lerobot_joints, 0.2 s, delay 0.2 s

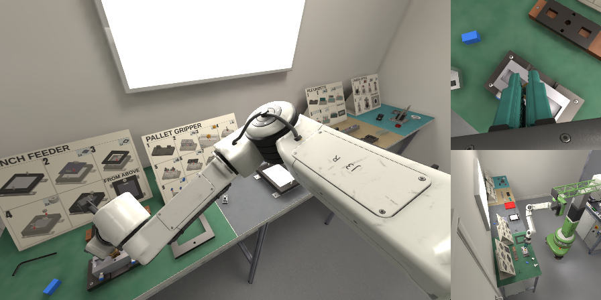R joints 20 89 -123 104 38 -41 -104, 893 280 110, 46 37 -81, 63 -78 0, 9. Torso joints 514. Base. Head -36 36. Camera 514 144 592, 66 -47 -58, -58 -81 0
{"j1.pos": 20.2, "j2.pos": 89.3, "j3.pos": -122.5, "j4.pos": 104.1, "j5.pos": 38.2, "j6.pos": -40.6, "j7.pos": -104.0, "grip.pos": 9, "t1.pos": 514.5, "forward.pos": 0.0, "left.pos": 0.0, "turn_left.pos": 0.0, "pan.pos": -35.5, "tilt.pos": 35.5}

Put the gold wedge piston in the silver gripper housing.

{"j1.pos": 20.3, "j2.pos": 88.7, "j3.pos": -122.9, "j4.pos": 103.7, "j5.pos": 37.7, "j6.pos": -40.2, "j7.pos": -104.3, "grip.pos": 0, "t1.pos": 514.5, "forward.pos": 0.1, "left.pos": 0.1, "turn_left.pos": 0.0, "pan.pos": -35.4, "tilt.pos": 35.5}
